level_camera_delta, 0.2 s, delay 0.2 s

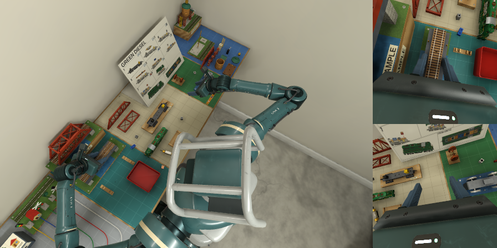R 136 908 633, -55 76 34, 52 -1 85, 70. L -307 986 266, 30 80 53, 87 0 -50, 39. Base. Camera 1057, 10 90 42, 99 -11 0

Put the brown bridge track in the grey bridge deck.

R500500500 L500496500500500500507 B500500500
